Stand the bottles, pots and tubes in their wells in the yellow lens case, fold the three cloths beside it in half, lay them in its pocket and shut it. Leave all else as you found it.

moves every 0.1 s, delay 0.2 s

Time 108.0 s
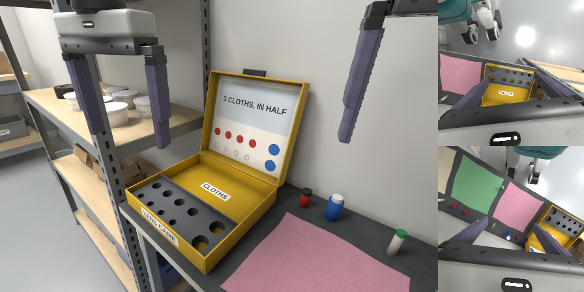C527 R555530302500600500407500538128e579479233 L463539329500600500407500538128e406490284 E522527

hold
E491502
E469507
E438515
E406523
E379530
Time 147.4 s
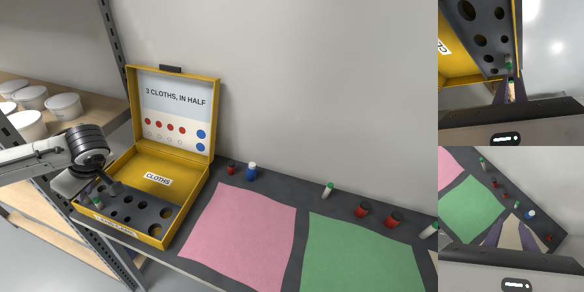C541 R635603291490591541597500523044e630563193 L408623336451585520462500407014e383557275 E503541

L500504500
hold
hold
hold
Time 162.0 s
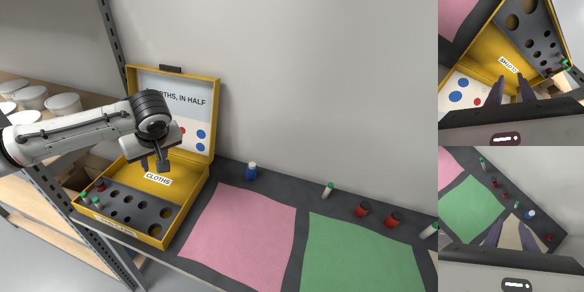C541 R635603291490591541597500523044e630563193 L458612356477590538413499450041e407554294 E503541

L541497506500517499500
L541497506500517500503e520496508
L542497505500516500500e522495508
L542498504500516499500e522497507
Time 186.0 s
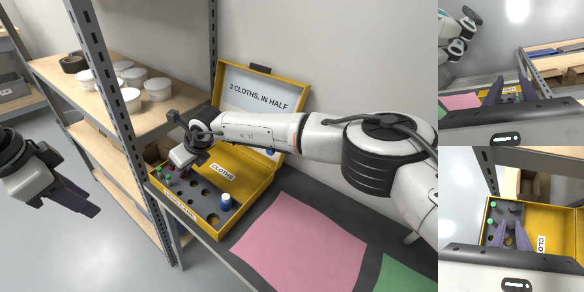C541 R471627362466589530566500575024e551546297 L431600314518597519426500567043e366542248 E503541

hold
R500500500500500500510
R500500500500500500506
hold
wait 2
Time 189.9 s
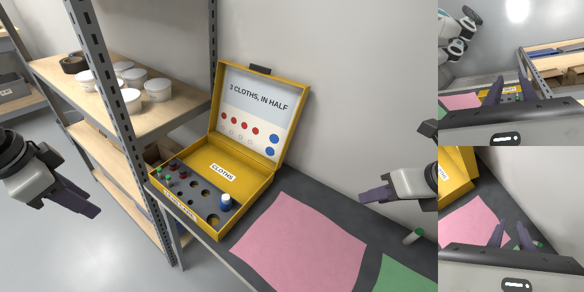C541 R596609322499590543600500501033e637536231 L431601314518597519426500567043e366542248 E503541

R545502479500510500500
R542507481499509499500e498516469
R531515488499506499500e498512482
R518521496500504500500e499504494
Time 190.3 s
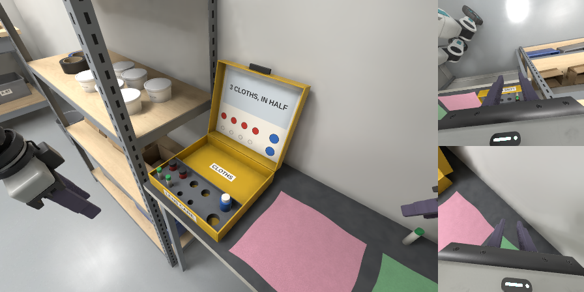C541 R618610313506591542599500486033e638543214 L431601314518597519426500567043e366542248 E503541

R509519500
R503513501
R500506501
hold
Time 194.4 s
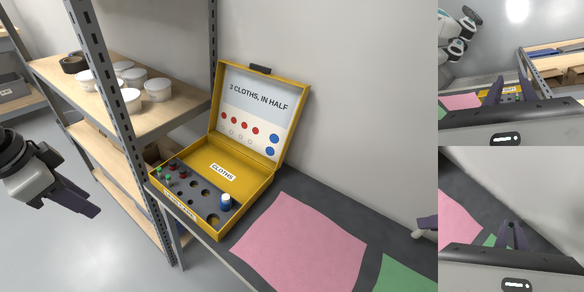C541 R620613313506591542599500484014e638543214 L431601314518597519426500567043e366542248 E503541

R456489520500490500500
R453496520500490500500
R452499519500489500500
R451500518500489500500
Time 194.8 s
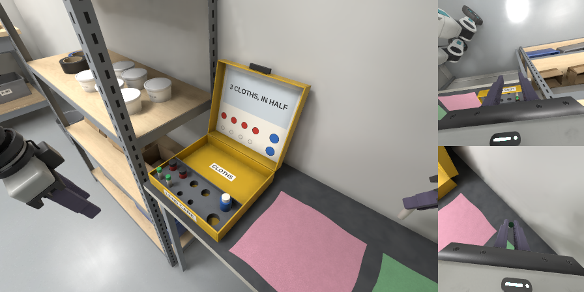C541 R604604320502591542600500497014e638537228 L431601314518597519426500567043e366542248 E503541

R450500516500490501500
R450500514500490501500
R450500513501490501500
R450499512501490500500e483489537
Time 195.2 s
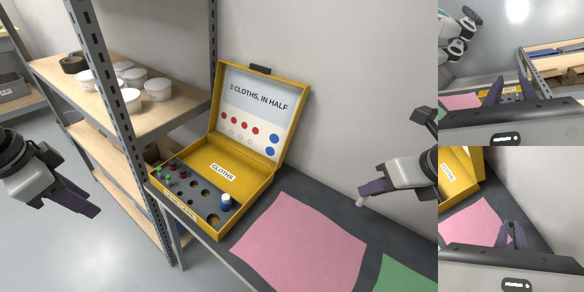C541 R582604327495591541599500513014e634532246 L431601314518597519426500567043e366542248 E503541

R450499511500490500500e479488538
R449499510500490501500e478493536
R449499509500490501500e475494535
R449500509501490500500e474494533
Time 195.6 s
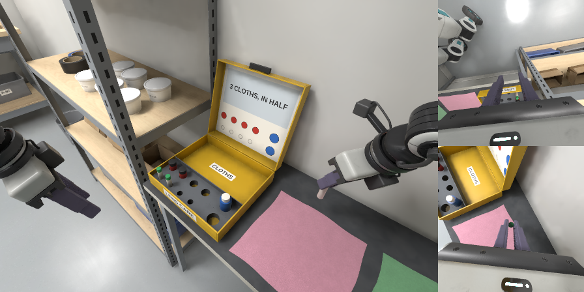C541 R557604333488591540596500529014e625528263 L432600314518597519426500567043e366542248 E503541

R449499509501491500500e471496532
R449499508500491501500e469497530
R449499507500490501500
R449500507500490501500
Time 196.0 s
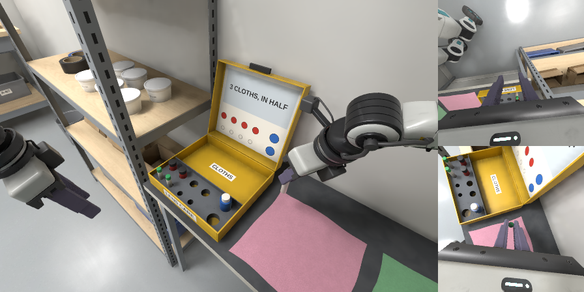C541 R534604337482591538590500543014e611526278 L431601314517597519426500567043e366542248 E503541

R449499507500491500500
R449499506501491500500
R449499506501491501500e463500518
R450499507501490501500
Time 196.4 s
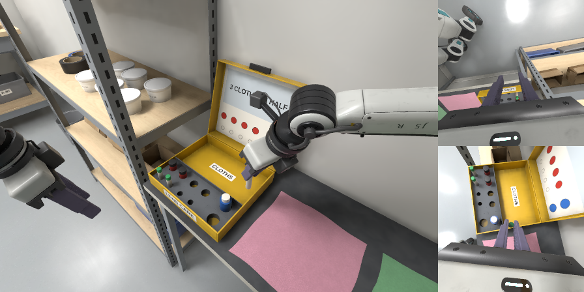C541 R514604339478591535584500554014e594527289 L431601314517597519426500567043e366542248 E503541

R449499507500490500500
R449500507500491500500
R450502507501491501500
R453509506501491501500
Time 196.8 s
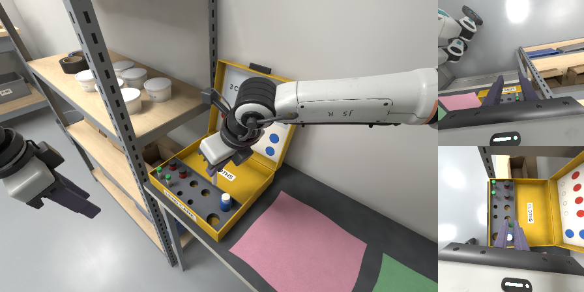C541 R488604343472591530574500567014e576528295 L431601314517597519426500567043e366542248 E503541

R459518506501493501500
R475525504501496501500
R492528502
R500522501
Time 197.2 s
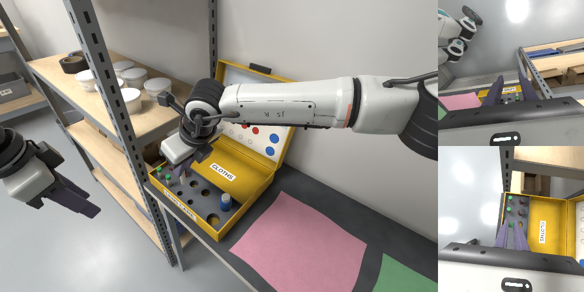C541 R472609345469591528567500574014e560535298 L431601314518597519426500567043e366542248 E503541

R501514500500500500500
R501507500
hold
hold
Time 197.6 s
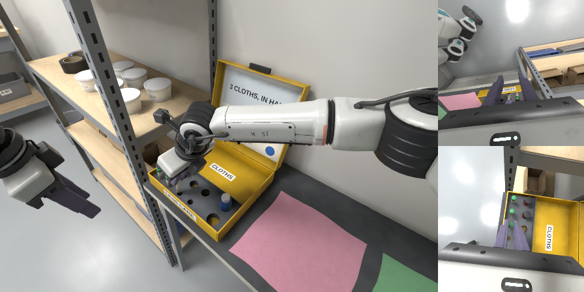C541 R471618345468591528566500575014e560539298 L431601314518597519426500567043e366542248 E503541

R500500500
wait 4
R500501499
R500503499
R501504500
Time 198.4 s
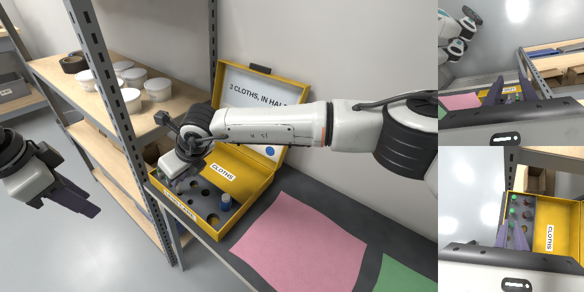C541 R471618345468591528566500575014e559539298 L431601314518597519426500567043e366542248 E503541

R500504500
R500504500
R500505500
R500506500
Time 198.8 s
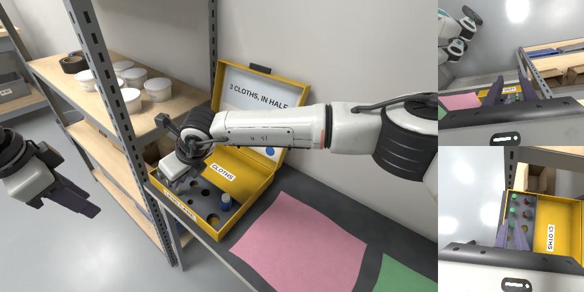C541 R471620345469591528566500575014e559540298 L431601314518597519426500567043e366542248 E503541

R500506499
R500505500
R500505500
R500505500
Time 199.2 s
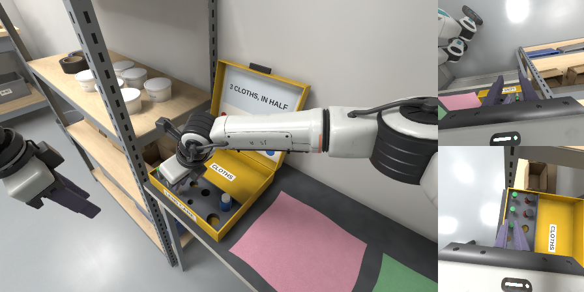C541 R471623345468591528566500575014e559542298 L431601314518597519426500567043e366542248 E503541

R500505500
R500504500
R500503500
hold
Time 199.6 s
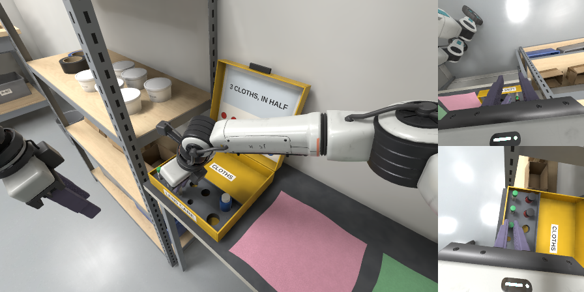C541 R471624345468591528566500575014e559543298 L431601314518597519426500567043e366542248 E503541

hold
R500501500500500500510
R500501500500500500507
hold
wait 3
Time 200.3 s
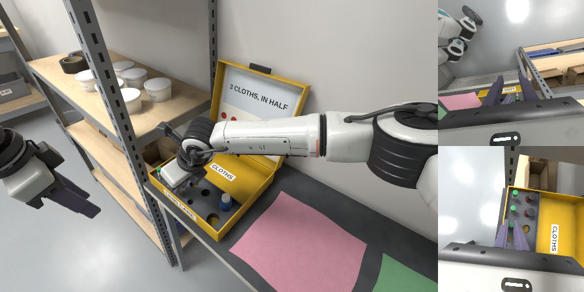C541 R471625345468591528566500575025e559543298 L431601314518597519426500567043e366542248 E503541

hold
hold
R500492500
R501483500e502486501
R508475499
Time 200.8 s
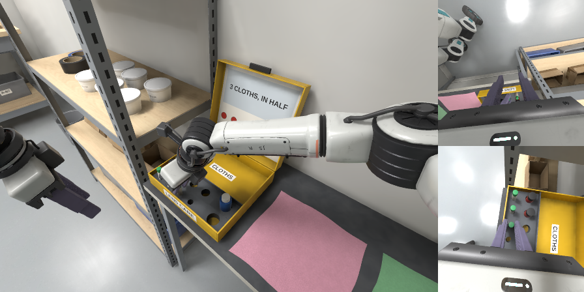C541 R471624344468591528566500575021e559543298 L431601314518597519426500567043e366542248 E503541

R517472498500501500500
R532480496500503500500
R544491494499504500503
R551497493499504499500
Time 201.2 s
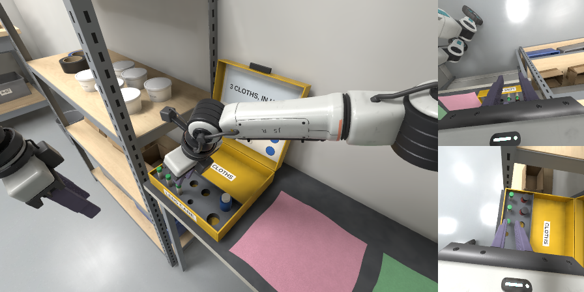C541 R479613344469590529568500573021e568534297 L432600314518597519426500567043e366542248 E503541

R552499493499504499504
R552501493499505500500
R552501493499505500505
R552500493499504499500e539494481
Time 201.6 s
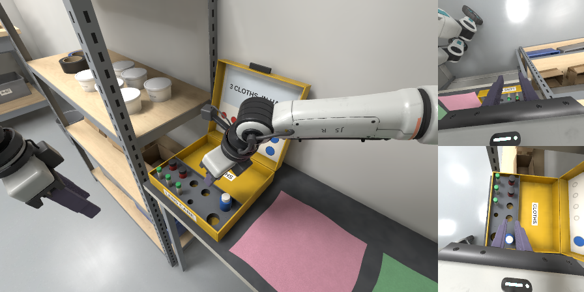C541 R502612341471591531573500568025e588532292 L431600314518596519426500567043e366542248 E503541

R551500493499504499500
R551500493499505499500
R551500493500505499500
R551500492500505499503
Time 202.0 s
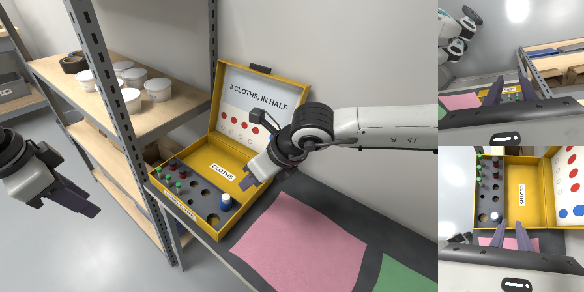C541 R527612337474591532578500562026e606531282 L431601314518597519426500567043e366542248 E503541

R552501492499504499500e531499469
R552500491499504499500e530499466
R550499490499505500500e528502464
R550500488499505500500e526504462
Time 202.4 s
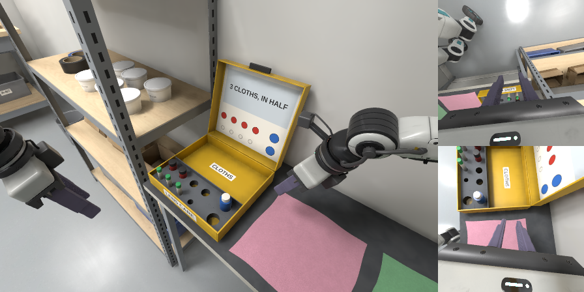C541 R550612333477591534582500557029e622531268 L431601314518596519426500567043e366542248 E503541

R550500486499505499503e523505461
R549500483499505499500e521506458
R549500481499505499500e519508455
R548500480499506499500e516509454
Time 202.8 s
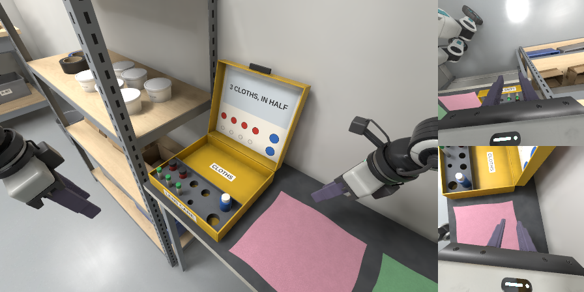C541 R570612328479592534586500551032e632534249 L431601314518597519426500567043e366542248 E503541

R547500478499506500503e511510455
R545500476499505500500
R545500474499505499500
R544500473499506499500
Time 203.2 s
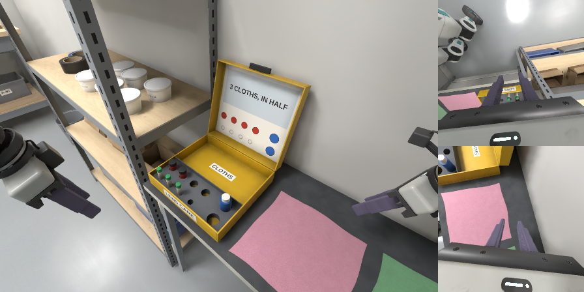C541 R591612318482592536590501544035e638538228 L431601314518597519426500567043e366542248 E503541

R543500472499506499500
R543500470499505499500
R542500469499505500504e492515457
R541500469499506500500
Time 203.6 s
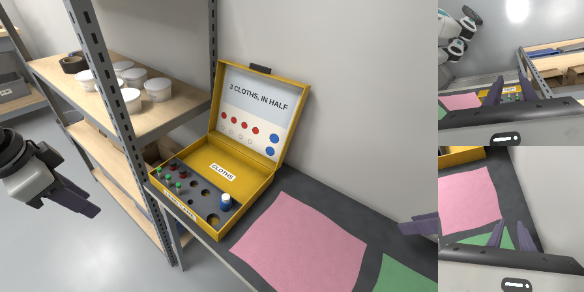C541 R610612305486592536593500536035e637544208 L431601314518597519426500567043e366542248 E503541

R541500469499506499505
R542500468499506499500
R541500469499505500500e488509473
R541503470499505500500e488509476
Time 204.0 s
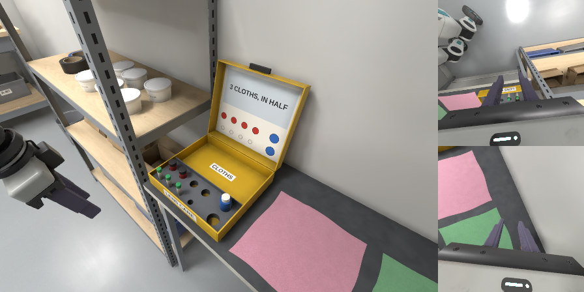C541 R629612291489592537596500528040e632549191 L431601314518597519426500567043e366542248 E503541

R539507472499505499500e490506482
R530515481499504499500e494503489
R519522491e498502497
R509520499500501500500
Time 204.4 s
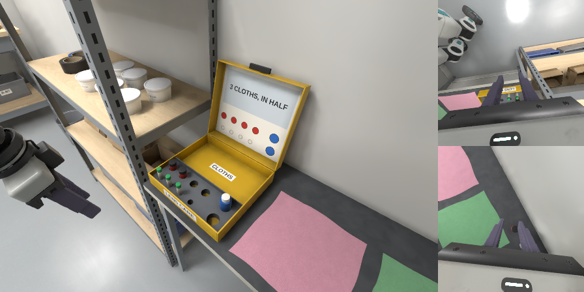C541 R646616279492593537598500521040e628552183 L431600314518597519426500567043e366542248 E503541

R504513501
R501507501
hold
hold
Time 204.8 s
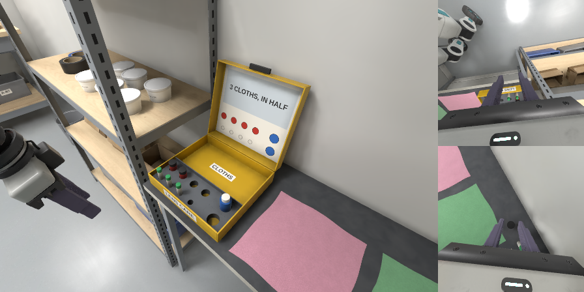C541 R647622279492593537598501520040e628552184 L431601314518597519426500567043e366542248 E503541

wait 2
R500502500
R500506500
R500511500
R500514500
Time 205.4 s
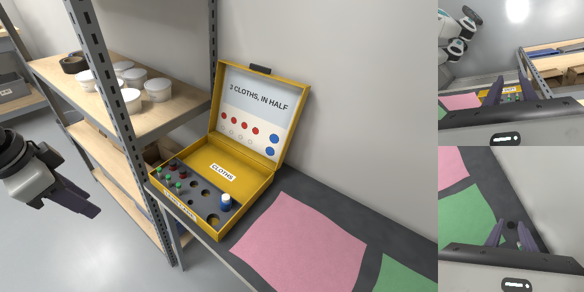C541 R647622279492593537598500520040e628552184 L431601314518597519426500567043e366542248 E503541

R500513500
R500512500
R500509500
R501505500e499504499
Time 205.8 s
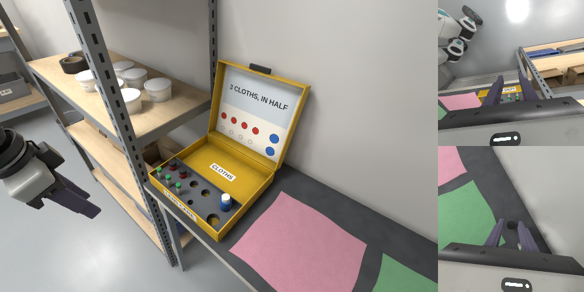C541 R647628280492593537598500520040e629552185 L431601314518597519426500567043e366542248 E503541

R501502500
hold
hold
R499500500500500500496
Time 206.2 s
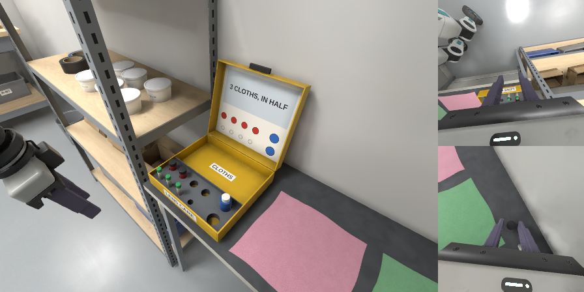C541 R648630279492593537598500520040e629553185 L431601314518597519426500567043e366542248 E503541

hold
R500500500
R501500500500500500496
hold
R500500500500500500496
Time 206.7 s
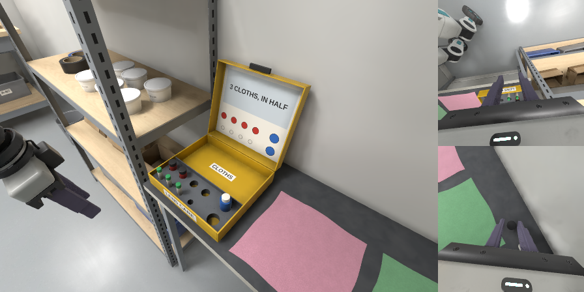C541 R648630279492593537598500520032e629553185 L431601314518597519426500567043e366542248 E503541

hold
R500500500500500500496
hold
R500500500500500500496
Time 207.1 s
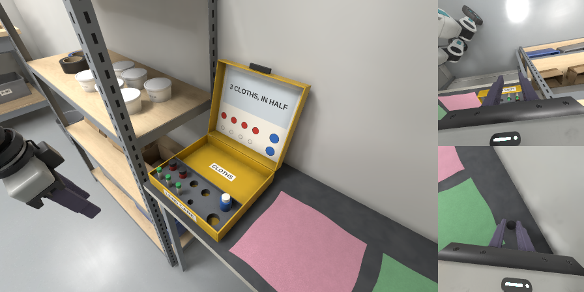C541 R648630280492593537598500520025e629553185 L431601314518597519426500567043e366542248 E503541

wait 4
R500492500
R500483500
R499473499
R498465501e499499498
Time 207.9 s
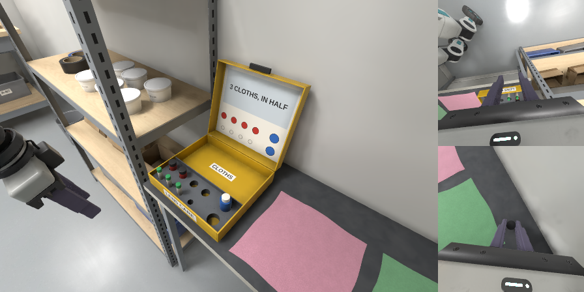C541 R648627280492593537598500520024e628552184 L431601314518597519426500567043e366542248 E503541

R490462508500499500500e502498503
R480465515500498500500e505496508
R470477522499496500500e509495516
R463489528500495500500e511493522
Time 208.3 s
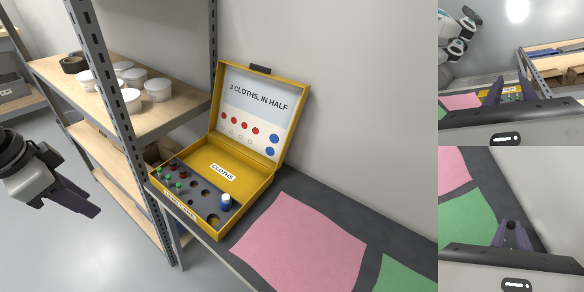C541 R644612282492593537598500521024e629551185 L431601314518597519426500567043e366542248 E503541

R460497530500494500500e511494524
R459499530500494500500
R459499530500495501500
R458500529500495501500
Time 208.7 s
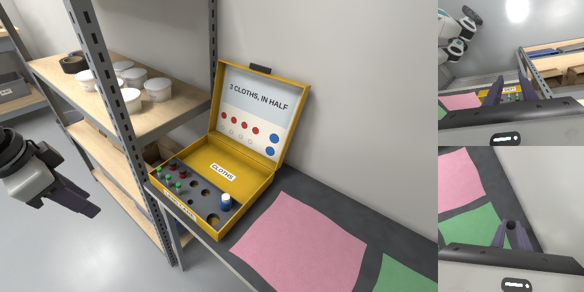C541 R628608294490593535596500529024e634548197 L431601314518597519426500567043e366542248 E503541

R458500529501494500500
R459500529501494500500
R459500529501495501500
R458500528500495501500
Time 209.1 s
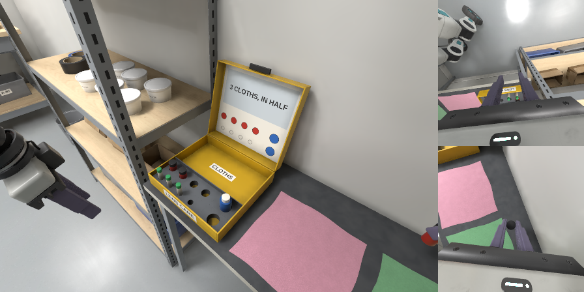C541 R610608307487593534593500537024e638542213 L431601314518597519426500567043e366542248 E503541

R456499527500494500500
R456499525501495500500
R456499524501495501500
R455499522500495501500e488488544
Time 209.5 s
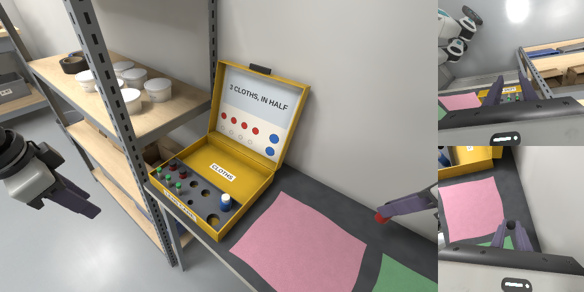C541 R590608319484593533590500544024e637537234 L431601314517597519426500567043e366542248 E503541

R454500521500495500500e485487544
R454499520501495500500e482489542
R453499519501494500500
R453500518501495500500
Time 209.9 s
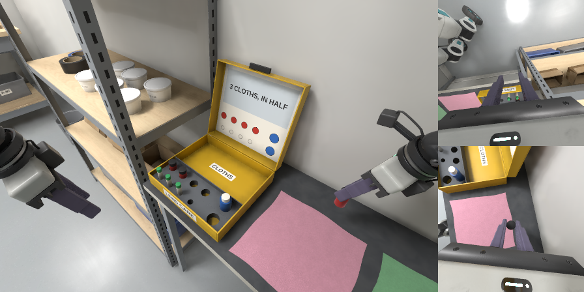C541 R570607329481593532586500551024e630531254 L431600314518597519426500567043e366542248 E503541

R452500516500495501500
R452499516500495501500
R452499515501495500500e469495534
R451498514501495500500e466494532
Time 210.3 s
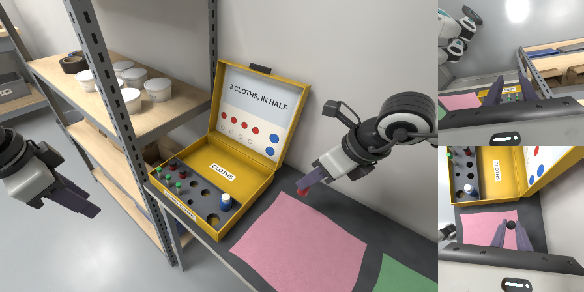C541 R549607336479593530582500557024e618530271 L431601314517597519426500567043e366542248 E503541

R451499513501495500500
R451499512500495501500
R451499512500495501500
R451499513501495501500
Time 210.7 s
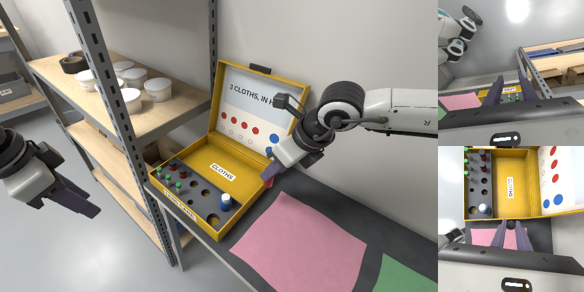C541 R527607342477593528577500564024e602529285 L431601314517597519426500567043e366542248 E503541

R451499512501495500500
R451499512501495500500
R451500513501496500500e455503514
R452502512501496501500e455503511
